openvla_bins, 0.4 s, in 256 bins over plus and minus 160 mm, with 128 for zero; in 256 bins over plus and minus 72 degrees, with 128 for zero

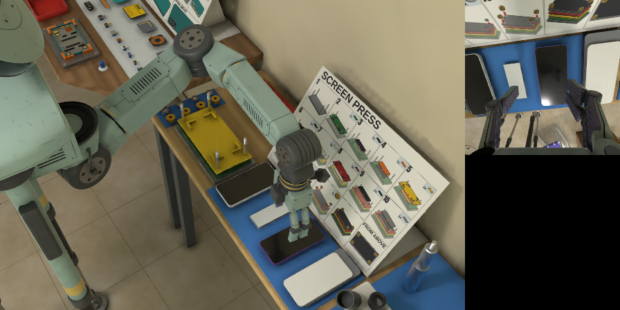R 130 146 1202, 0 64 77, 40 71 -59, 85. Camera 1099, -1 -64 -77

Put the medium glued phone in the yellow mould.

137 149 132 128 123 122 181
